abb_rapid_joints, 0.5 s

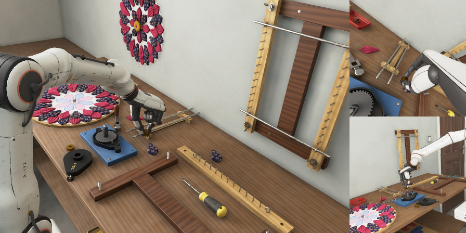R joints -31 6 109 -44 43 45, 593 256 876, 1 1 -100, 100 -5 1, 2, tips 19 50 176, 23 82 178, 9 64 89, -15 61 80, -31 60 72. Torso joints 335. Base. Camera 7 -564 1524, 57 65 -50, 77 -64 5
MoveAbsJ [-31.0,5.7,109.2,-44.5,43.3,44.9], vmax, fine, tool0;
g_MoveTo 2.0;
Set_thumb [19.1,50.0,176.1];
Set_index [23.5,82.3,177.8];
Set_middle [9.4,64.3,89.3];
Set_ring [-14.7,60.9,79.7];
Set_little [-31.2,60.0,72.4];
Set_torso [335.4];
Set_base [0.0,0.0,0.0];

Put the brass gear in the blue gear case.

MoveAbsJ [-39.5,-0.1,114.3,-50.9,52.0,54.7], vmax, fine, tool0;
g_MoveTo 0.2;
Set_thumb [20.5,64.0,172.1];
Set_index [25.3,68.4,173.0];
Set_middle [9.5,63.7,89.6];
Set_ring [-14.7,61.0,79.3];
Set_little [-30.6,59.9,72.4];
